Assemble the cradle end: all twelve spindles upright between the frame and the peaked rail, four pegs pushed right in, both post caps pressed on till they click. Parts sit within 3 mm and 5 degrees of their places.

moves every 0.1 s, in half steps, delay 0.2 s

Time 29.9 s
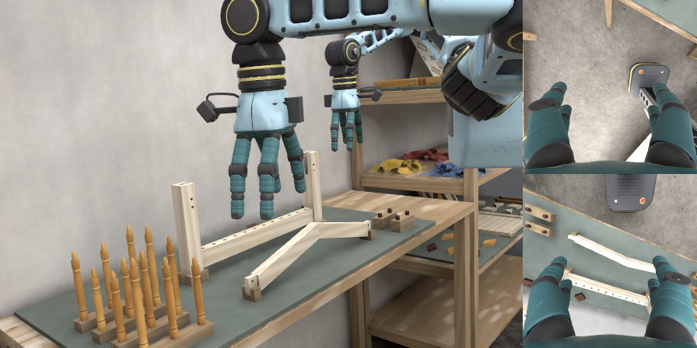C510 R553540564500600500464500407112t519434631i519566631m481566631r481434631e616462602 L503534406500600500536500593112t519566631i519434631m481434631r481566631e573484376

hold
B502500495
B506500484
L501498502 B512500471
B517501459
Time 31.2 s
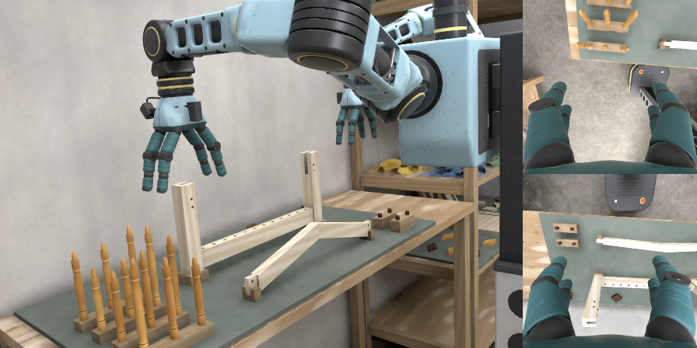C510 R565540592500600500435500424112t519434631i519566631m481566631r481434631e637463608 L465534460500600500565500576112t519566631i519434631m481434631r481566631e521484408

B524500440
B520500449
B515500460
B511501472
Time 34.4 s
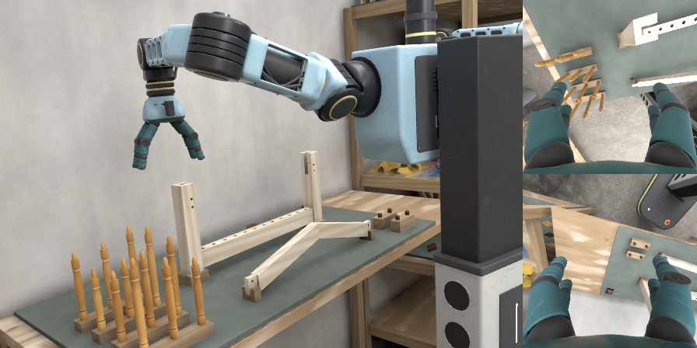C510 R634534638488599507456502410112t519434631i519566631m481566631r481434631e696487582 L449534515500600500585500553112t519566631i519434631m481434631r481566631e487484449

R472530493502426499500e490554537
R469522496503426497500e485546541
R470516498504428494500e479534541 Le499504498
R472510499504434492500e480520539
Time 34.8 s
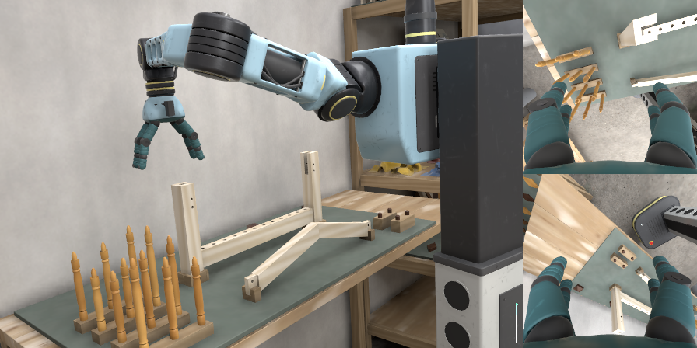C510 R631540637485599500500500400112t519434631i519566631m481566631r481434631e696499587 L449534515500600500585500553112t519566631i519434631m481434631r481566631e487484449

R477504500506438492500e480508534
R480502498507444491500e479502531
R485498501507450489500
R488496502505458490500
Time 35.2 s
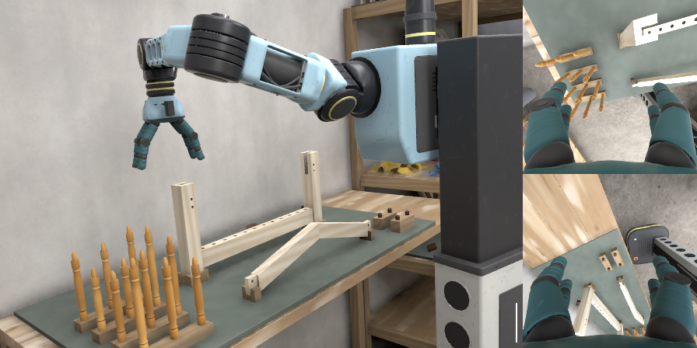C510 R626543637490599497542501409112t519434631i519566631m481566631r481434631e692503594 L449534515500600500585500553112t519566631i519434631m481434631r481566631e487484449

R492496503505466490500
R494496502504474492500
R498496501504482494500e493496509
R500496500501488497500
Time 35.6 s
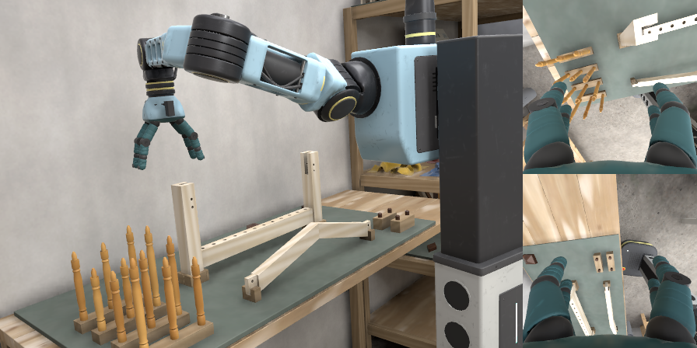C510 R623542637497600498566501425112t519434631i519566631m481566631r481434631e689503599 L449534515500600500585500553112t519566631i519434631m481434631r481566631e487485449

hold
hold
hold
hold
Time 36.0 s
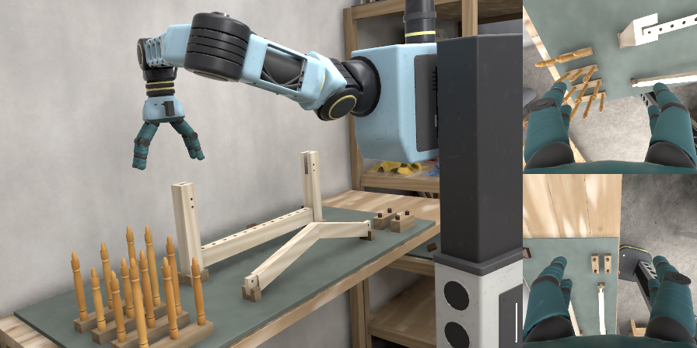C510 R623542638500600500573500432112t519434631i519566631m481566631r481434631e688503600 L449534515500600500585500553112t519566631i519434631m481434631r481566631e487484449

hold
hold
R503498497
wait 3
L501498497
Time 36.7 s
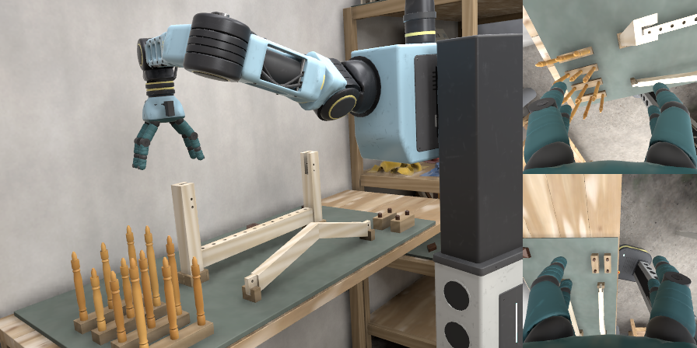C510 R623542638500600499573500432112t519434631i519566631m481566631r481434631e688503600 L449534515500600500585500553112t519566631i519434631m481434631r481566631e487484449

L495498491501492502500
L480494479501474504500e504508492
L458490460502448506500e505520485
L440488438505422507500e506532481
R501500497 L426492418505400507500e509536478
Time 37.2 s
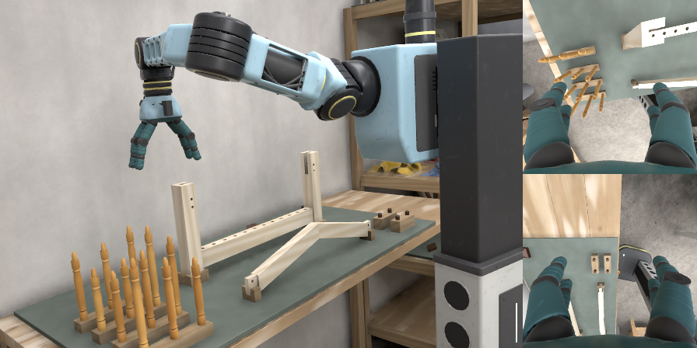C510 R623542638500600499573500432112t519434631i519566631m481566631r481434631e688503600 L447534513499600500579501561112t519566631i519434631m481434631r481566631e487484448

L424498399504382505500e510548475
L427508388505372502500e509552478
L437520387504368501500e508558480
L449530391503372497500e502554489
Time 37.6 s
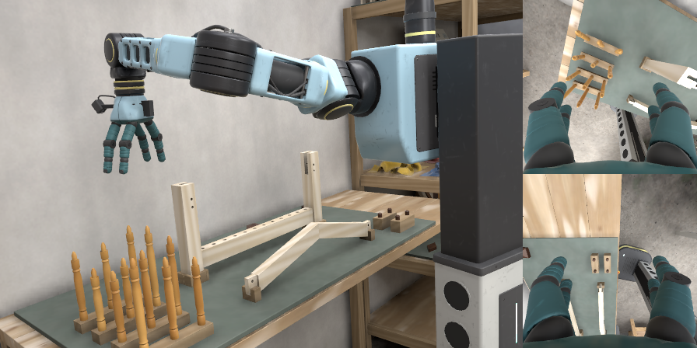C510 R623542638500600499573500432112t519434631i519566631m481566631r481434631e688503600 L433533498495600502527499596112t519566631i519434631m481434631r481566631e489490444

L462536405500384494500e498554494
L473536423499400492500e496546499
Re500498500 L484532442498422494500e498536501
L493524462498448494500e497524503
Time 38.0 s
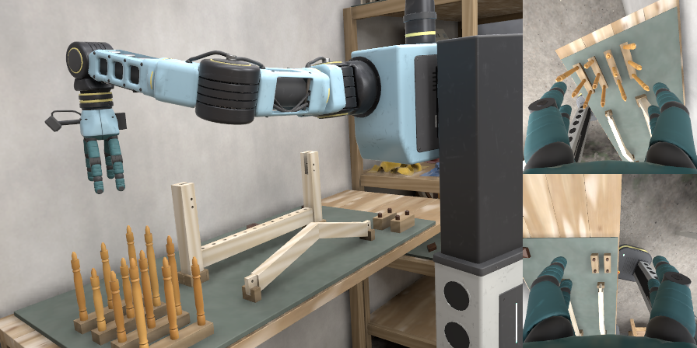C510 R623542638500600499573500432112t519434631i519566631m481566631r481434631e688503600 L424538480497600501452497587112t519566631i519434631m481434631r481566631e490501442

L499512479497472499500
hold
hold
L502498499
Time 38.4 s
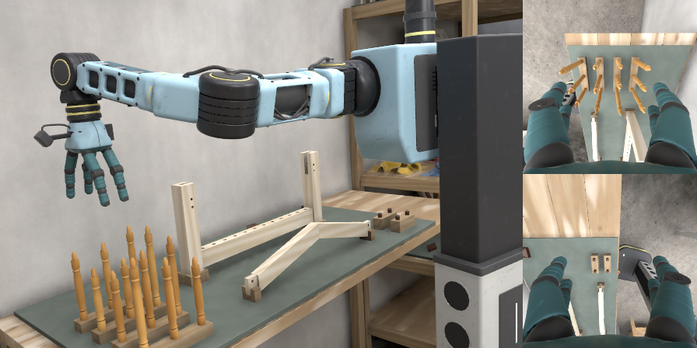C510 R623542638500600499573500432112t519434631i519566631m481566631r481434631e688503600 L422542473500600500427500569112t519566631i519434631m481434631r481566631e489506442

hold
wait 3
L506496498
hold
hold
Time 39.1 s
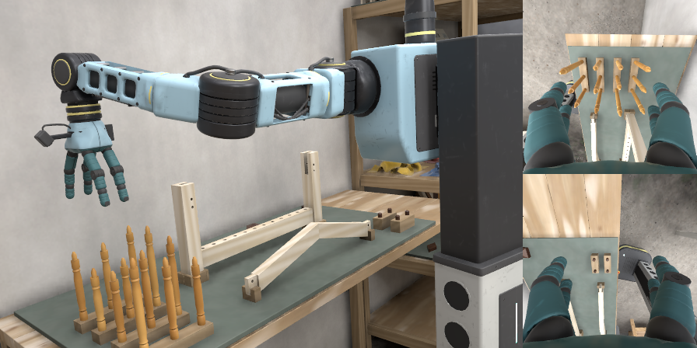C510 R623542638500600499573500432112t519434631i519566631m481566631r481434631e688503600 L422542473500600500427500568112t519566631i519434631m481434631r481566631e490506442

hold
Rt500502500i500498500m500498500r500502500 L501502502t500498500i500502500m500503500r500497500
Rt500512500i500488500m500488500r500512500 L501504504t500488500i500512500m500512500r500488500
Rt500512500 L502506506t500488500i500512500m500512500r500488500
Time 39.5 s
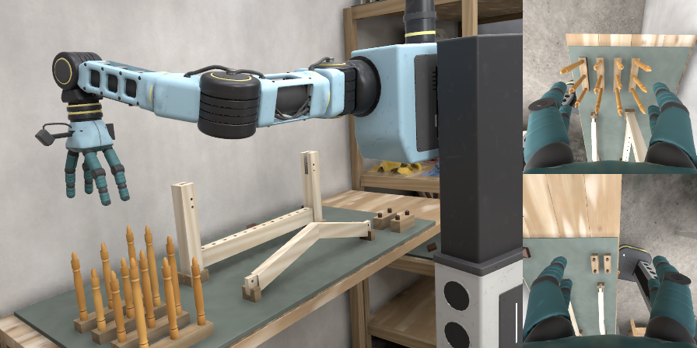C510 R623542638500600499573500432112t519434631i519566631m481566631r481434631e688503600 L423542473500600500427500568112t519566631i519434631m481434631r481566631e490506442

Rt500511500i500489500m500489500r500511500 L503508508t500489500i500511500m500511500r500489500
Rt500511499i500490499m500490499r500510499 L501510508t500489500i500511500m500511500r500489500
Rt500511500i500489500m500489500r500511500 L501510510t500489500i500511500m500511500r500489500
Rt500511500i500489500m500489500r500511500 L502510512t500489500i500511500m500511500r500489500
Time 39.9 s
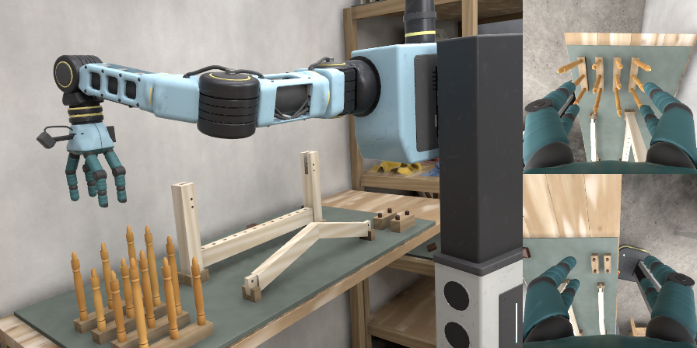C510 R623542638500600499573500432089t519448631i519553631m481553631r481447631e688503600 L422543474500600500427500568089t519552631i519447631m481447631r481553631e490506442

Rt500512500i500488500m500488500r500512500 L503512514t500489500i500511500m500511500r500489500
Rt500512500i500489500m500489500r500511500 L501514515t500489500i500511500m500511500r500489500
Rt500505500i500489500m500489500r500511500 L501514515t500488500i500511500m500511500r500489500
Rt500505500i500495500m500495500r500505500 L501514515502500499500t500488500i500512500m500512500r500488500
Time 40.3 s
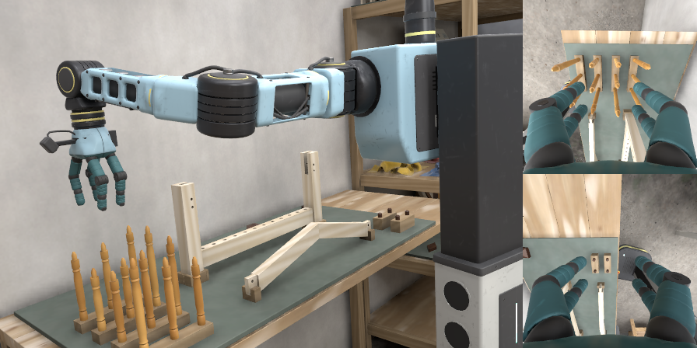C510 R623542638500600499573500432060t519463631i519540631m481540631r481460631e688503600 L422546477500600500427500568061t519537631i519460632m481460631r481540631e489506442

Ri500495500m500495500r500505500 L503514514t500489500i500512500m500512500r500488500
Rt500508498i500491498m500491498r500509498 L502512512t500494500i500511500m500511500r500489500
Rt500501500i500498500m500498500r500502500 L500512513t500496499i500506499m500506499r500494499
L500510511t500496499i500505499m500505499r500495499
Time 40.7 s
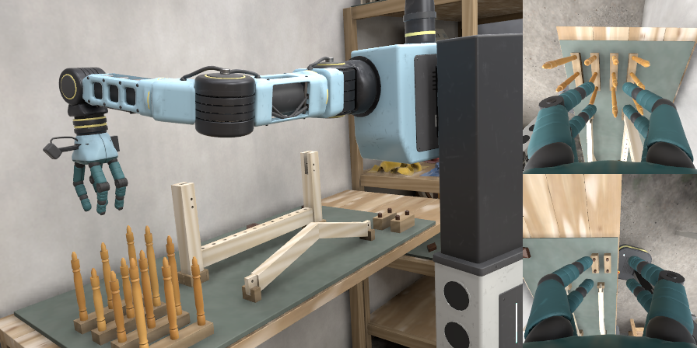C510 R623542638500600499573500432045t519470631i519532631m481532631r481468631e688503600 L422549480500600500427500568033t519523632i519474632m481474632r481526632e488506443

L501510510t500499500i500502500m500502500r500498500
Ri500501500m500501500r500499500 L501510510m500501500r500499500
L501510510
L503508508
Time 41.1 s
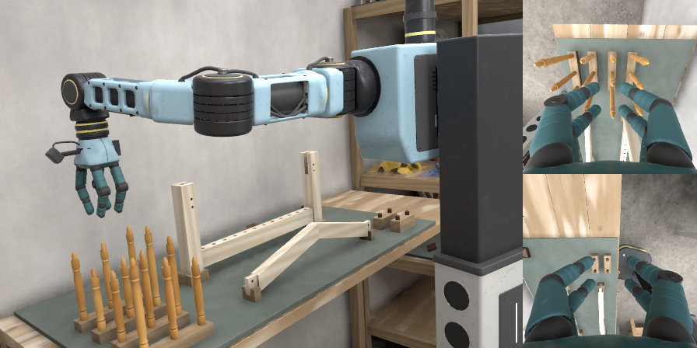C510 R623542638500600499573500432043t519470631i519530631m481530631r481470631e688503600 L422551482500600500427500568025t519520631i519479631m481479631r481521631e487505444

L503506508
L502506506
L502506506
L502504506
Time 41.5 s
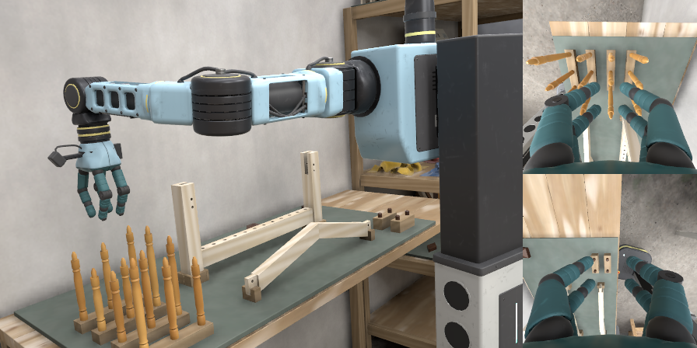C510 R623542638500600499573500432043t519470631i519530631m481530631r481470631e688503600 L422553484500600500427500568025t519521631i519479631m481479631r481521631e487505444

L501508504
L503530501
L502558499
L502578499e502508499
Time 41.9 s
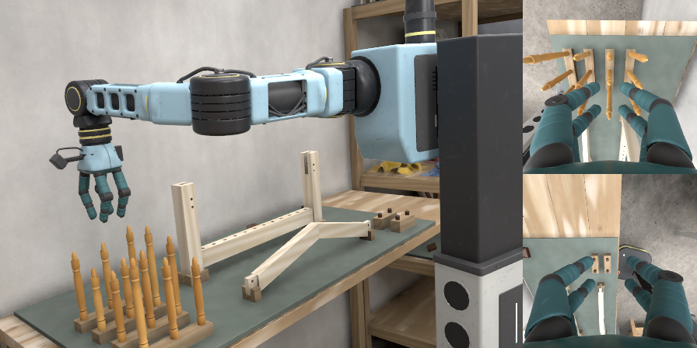C510 R623542638500600499573500432043t519470631i519530631m481530631r481470631e688503600 L422554485500600500427500568025t519521631i519479631m481479631r481521631e487505445

L502586499e499510503
L502590499e496506506
L504588499e496502506
L504580499e493504509
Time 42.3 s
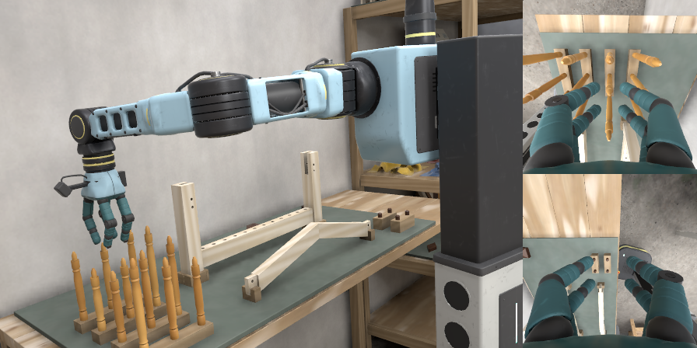C510 R623542638500600499573500432043t519470631i519530631m481530631r481470631e688503600 L422569485501600500427500568025t519521631i519479631m481479631r481521631e486506445

L504568499
L501542497
hold
hold
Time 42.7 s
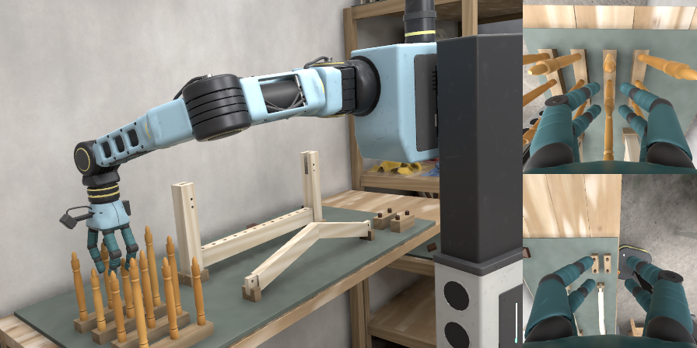C510 R623542638500600500573500432043t519470631i519530631m481530631r481470631e688503600 L422583485501600500427500568025t519521631i519479631m481479631r481521631e485507447

hold
L504500501t500495500i500506500m500505500r500495500
hold
L504502501t500494500i500506500m500505500r500495500
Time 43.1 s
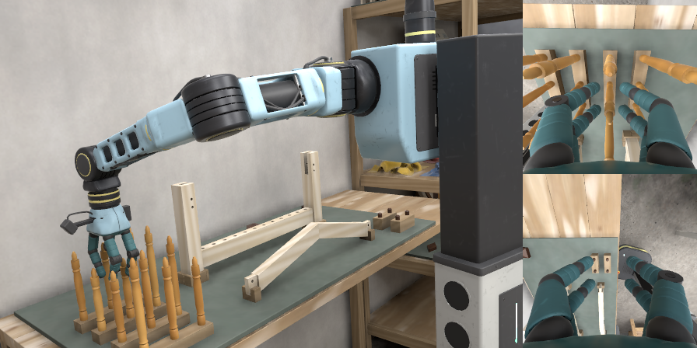C510 R623542638500600499573500432043t519470631i519530631m481530631r481470631e688503600 L422584485500600500427500568025t519521631i519479631m481479631r481521631e484507447

Lt500494500i500506500m500505500r500495500
Lt500494500i500506500m500505500r500495500
L502500499t500494500i500506500m500501500r500499500
Lt500494500i500506500
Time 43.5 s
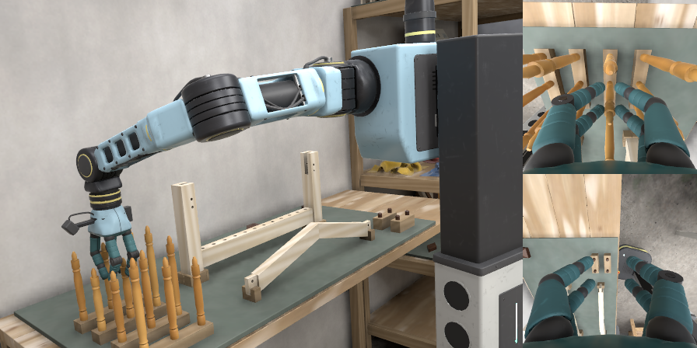C510 R623542638500600499573500432043t519470631i519530631m481530631r481470631e688503600 L422585485500600500427500568010t519513631i519487631m481485631r481515631e485507447

Lt500494500i500506500
Lt500498499i500503498m500505498r500495498
Lt500497497i500507496m500510496r500490496
Lt500499498i500504497m500507498r500493498
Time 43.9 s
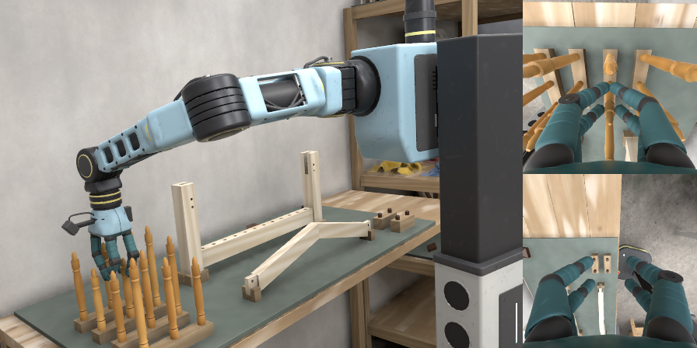C510 R623542638500600499573500432043t519470631i519530631m481530631r481470631e688503600 L422585485500600500427500568000t519506632i519493632m481485631r481515631e484507447

hold
hold
L502492499
L502484499
L502458499
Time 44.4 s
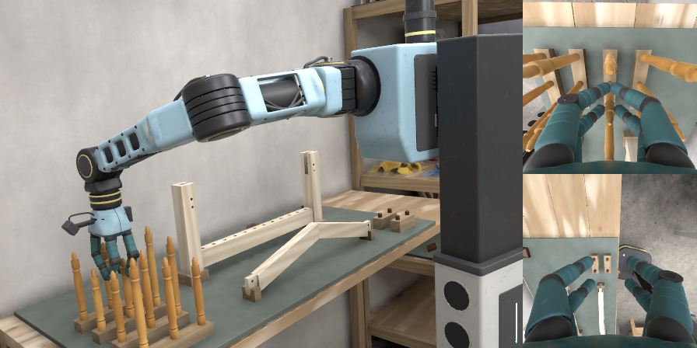C510 R623542638500600499573500432043t519470631i519530631m481530631r481470631e688503600 L422585485500600500427500568000t519507630i519494630m481486631r481514631e484507447

L502430499
L502400499
L509388497e512500487
L538400493
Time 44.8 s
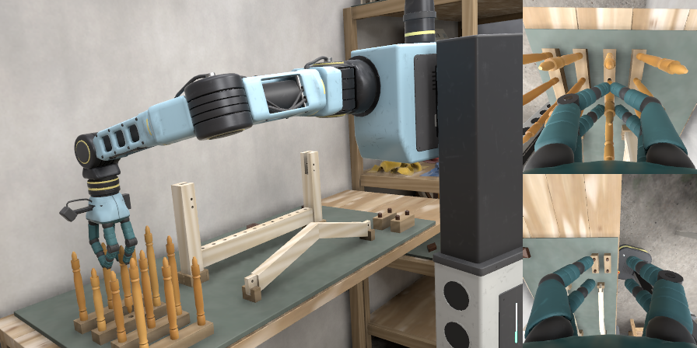C510 R623542638500600499573500432043t519470631i519530631m481530631r481470631e688503600 L422576485500600500427500568000t519507630i519494630m481486631r481514631e486506445

L569426492
L593458516
L600482548e530502477
L597496576e510502492
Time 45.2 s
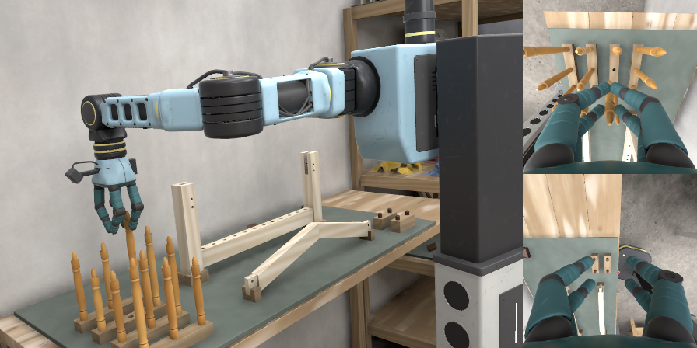C510 R623542638500600499573500432043t519470631i519530631m481530631r481470631e688503600 L430560485499600501427499568000t519507630i519494630m481486631r481514631e491506440

L590500593e493504505
L585500602e475502519
L581500603e464500530
L580500606
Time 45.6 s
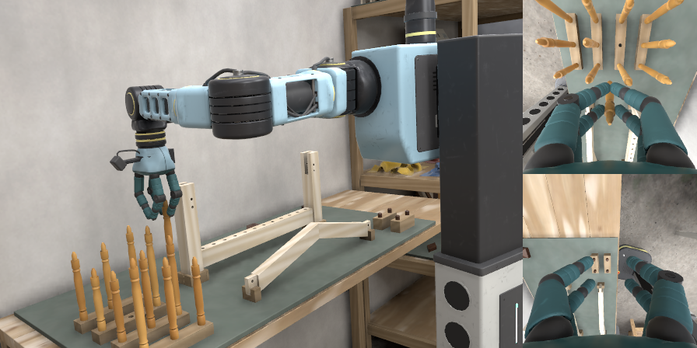C510 R623542638500600499573500432043t519470631i519530631m481530631r481470631e688503600 L446559499499600500427499568000t519507630i519494630m481486631r481514631e494507438

L580500606
L578500606
L578500606
L578500606
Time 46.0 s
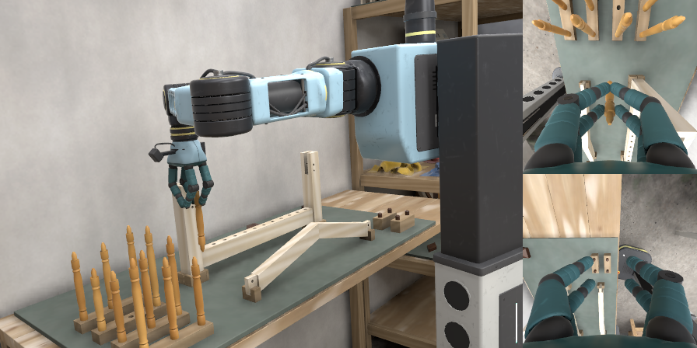C510 R623542638500600500573500432043t519470631i519530631m481530631r481470631e688503600 L460559518499600500427500568000t519507630i519494630m481486631r481514631e487506444

L578500606
L576502607
L574502608
Re498500501 L573502610e459492625
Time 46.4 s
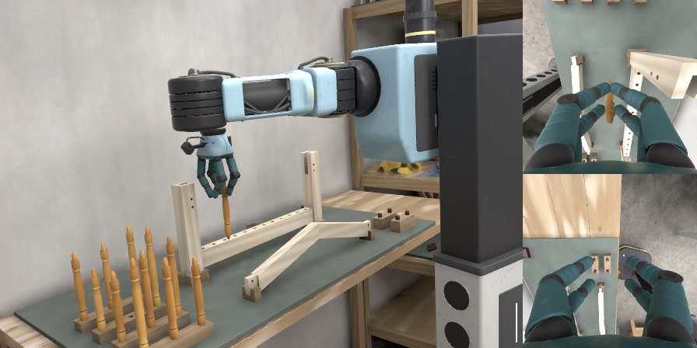C510 R623542638500600500573500432043t519470631i519530631m481530631r481470631e688503600 L473559537499600500427500568000t519507630i519494630m481486631r481514631e476505459

L571502611e469490630
L571504611e481488632
L570504609e493496636
L568504610e505496634
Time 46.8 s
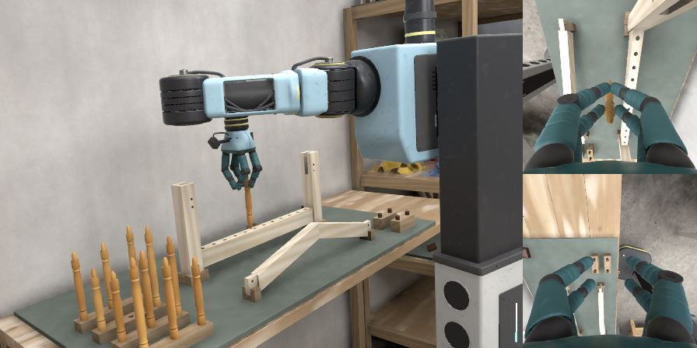C510 R623542638500600500573500432043t519470631i519530631m481530631r481470631e688503600 L486559558500600499427500568000t519507630i519494630m481486631r481514631e468503481

L569504611
L569504611
L570504609
L570504609
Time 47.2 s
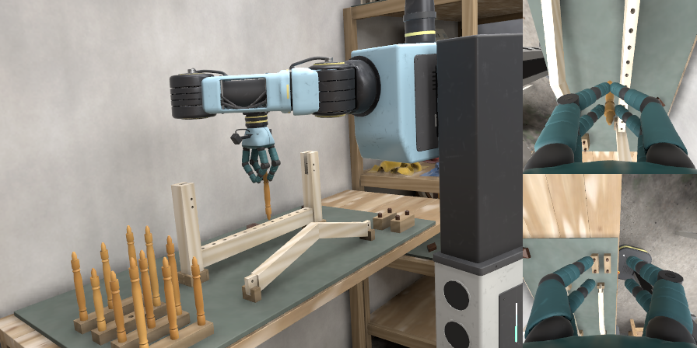C510 R623542638500600500573500432043t519470631i519530631m481530631r481470631e688503600 L498560578500600499427501568000t519507630i519494630m481486631r481514631e467502505

L568504610
L568504610
L568504610
L567506606
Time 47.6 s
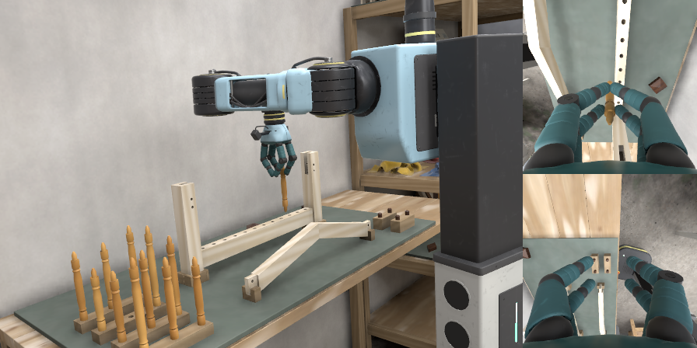C510 R623542638500600500573500432043t519470631i519530631m481530631r481470631e688503600 L510561598500600499427501568000t519507630i519494630m481486631r481514631e475503527

L562508599
L549516578
L534520556
L517516530
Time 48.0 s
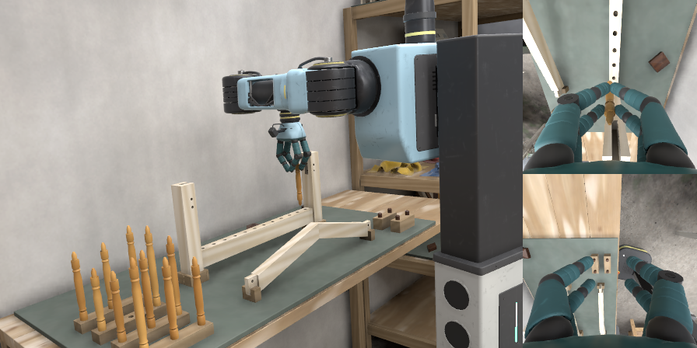C510 R624542638500600499573500432043t519470631i519530631m481530631r481470631e688503600 L522562618500600499427501568000t519507630i519494630m481486631r481514631e490504545

hold
hold
hold
hold
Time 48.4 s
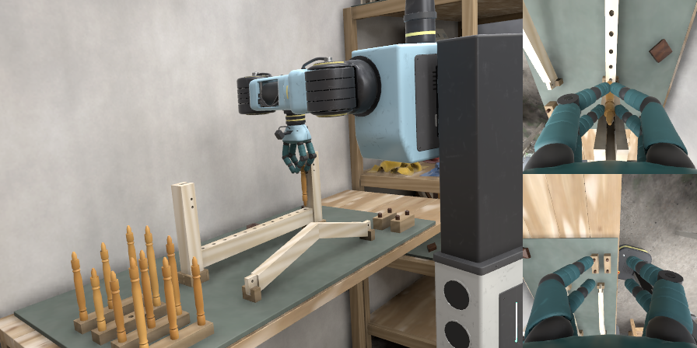C510 R623542638500600499573500432043t519470631i519530631m481530631r481470631e688503600 L525565624500600500427500568000t519507630i519494630m481486631r481514631e498506551

hold
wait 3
L497498497
hold
hold
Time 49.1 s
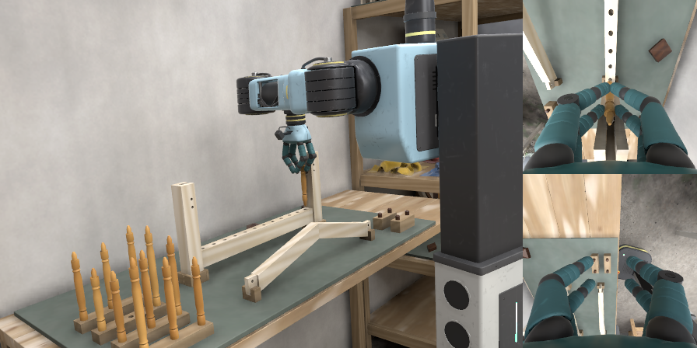C510 R624542638500600499573500432043t519470631i519530631m481530631r481470631e688503600 L525565624500600500427500568000t519507630i519494630m481486631r481514631e498506551

hold
L501504497
L501512497
L501520497
L499526496
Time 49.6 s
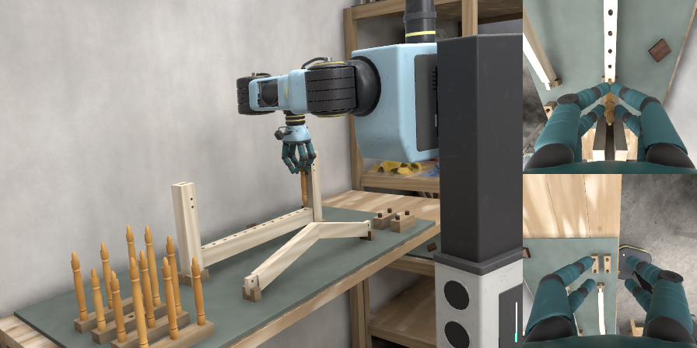C510 R624542638500600499573500432043t519470631i519530631m481530631r481470631e688503600 L525565624500600500427500568000t519507630i519494630m481486631r481514631e498506551

L499530496
L499528496
L501518496
L501508496
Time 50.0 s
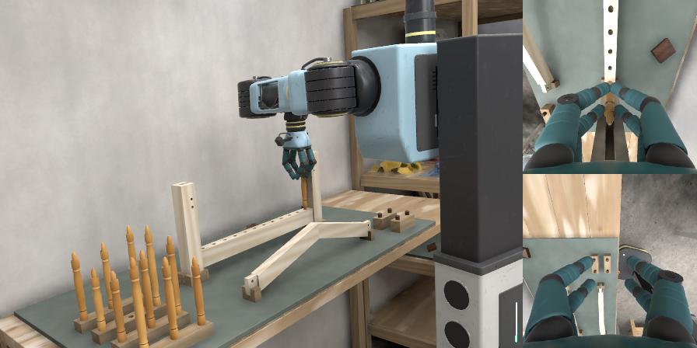C510 R624542638500600499573500432043t519470631i519530631m481530631r481470631e688503600 L525570624500600500427500568000t519507630i519494630m481486631r481514631e499508551

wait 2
L499498498m500506498r500494498
L499496498t500502500i500499500m500503499r500497499
Lt500509501i500491501m500498500r500502500
L499490496t500513501i500487501m500494500r500506500
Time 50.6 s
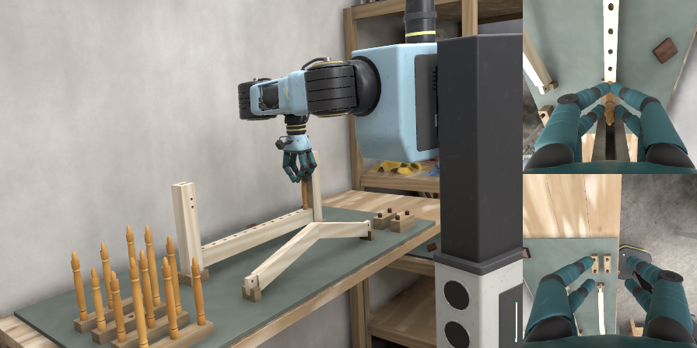C510 R624542638500600499573500432043t519470631i519530631m481530631r481470631e688503600 L525572624500600500427500568000t519507630i519494630m481486631r481514631e499509551

L497464492i500488501m500494500r500506500
L492438484
L480430456
L467438425
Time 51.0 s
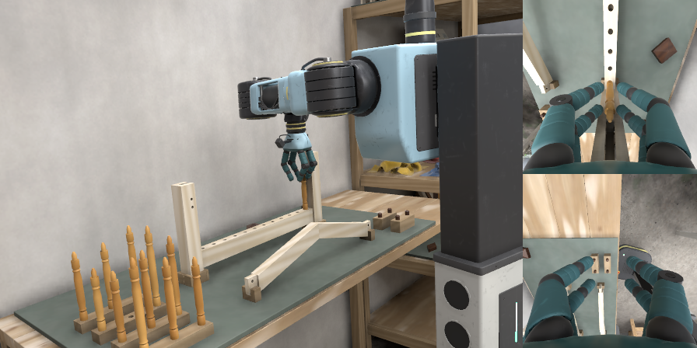C510 R624542638500600499573500432043t519470631i519530631m481530631r481470631e688503600 L525570624500600500427500568020t519519631i519483631m481481631r481519631e498508551

R499498496502500499500 L456456399
L451472386
L451480379e426486410
L451482379e434486404
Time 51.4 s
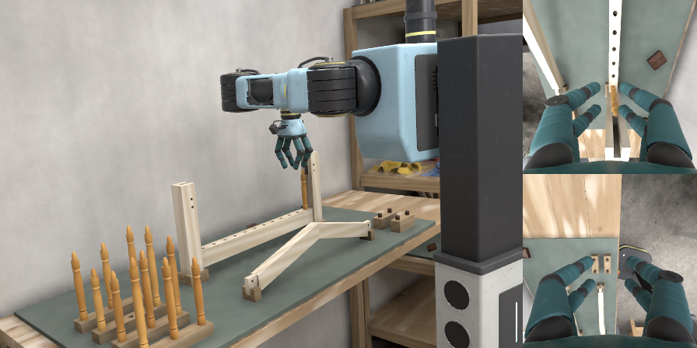C510 R624542638500600499573500432043t519470631i519530631m481530631r481470631e688503600 L520558613500600501427499568025t519520631i519480631m481479631r481521631e487502542

L451484379496500499500
L451484379
L449484380
L449484380
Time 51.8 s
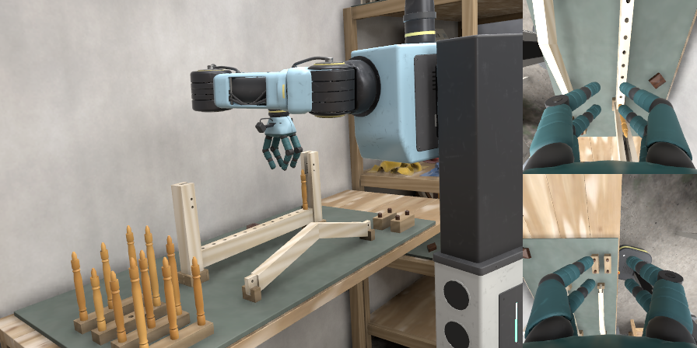C510 R624542638500600500573500432043t519470631i519530631m481530631r481470631e688503600 L511555592500600502427499568025t519520631i519479631m481479631r481521631e474500524

L449484380
L451484379
L451486379
L451486379
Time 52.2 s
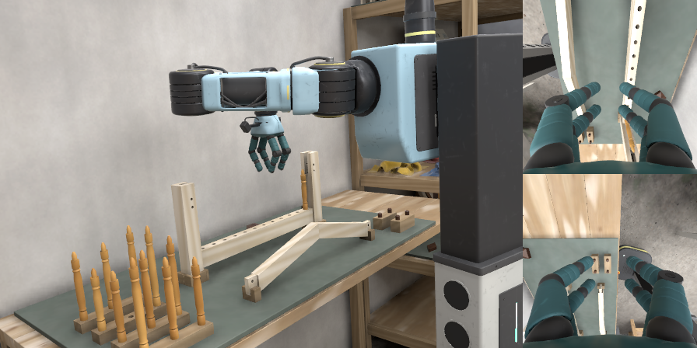C510 R623542638500600500573500432043t519470631i519530631m481530631r481470631e688503600 L502552570500600501427499568025t519520631i519479631m481479631r481521631e467500501

L452484381
L452484381
L452484381
L451484379
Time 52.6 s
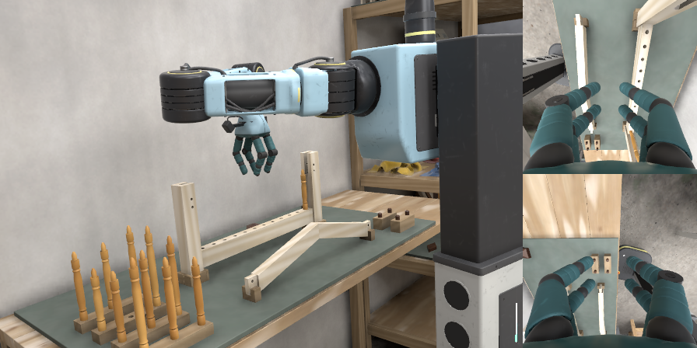C510 R623542638500600500573500432043t519470631i519530631m481530631r481470631e688503600 L493549549500600501427499568025t519520631i519479631m481479631r481521631e469502476

L451486379e580524383
L451488379e585530394
L452492381e591530404
L452494381e599508414
